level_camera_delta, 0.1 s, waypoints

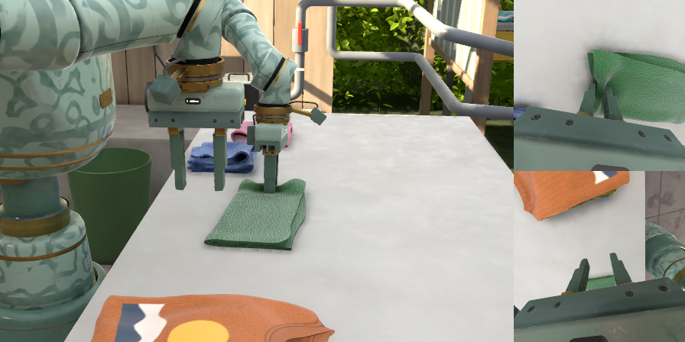R -71 295 818, 1 100 0, -99 1 10, 39. L 27 452 1219, -2 99 -12, -17 -12 -98, 16. Base. Camera 1269, 0 33 94, 100 0 0

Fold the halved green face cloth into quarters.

R501500500 L498502495500499501491 B500500500
